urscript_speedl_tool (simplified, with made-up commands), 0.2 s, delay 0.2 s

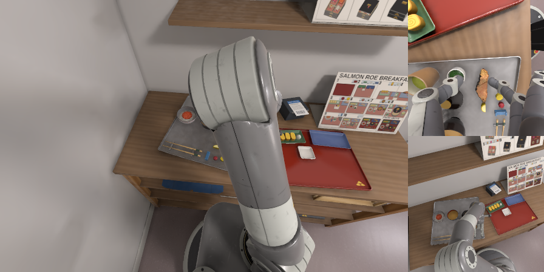R 218 684 429, 1 100 0, -42 0 -91, 55, tips 0 -40 176, 30 122 159, 0 38 178, -30 124 157. Base. Camera 766, 0 82 57, 100 0 0

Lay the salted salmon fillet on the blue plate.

speedl(in_tool([-0.080, 0.034, 0.013, -0.01, -0.01, 0.05]), a=5)
rq_move(164)
set_thumb([0.000, 0.000, 0.000])
set_index([0.000, 0.000, 0.000])
set_middle([0.000, 0.000, 0.000])
set_ring([0.000, 0.000, 0.000])
set_base([0.000, 0.000, 0.00])
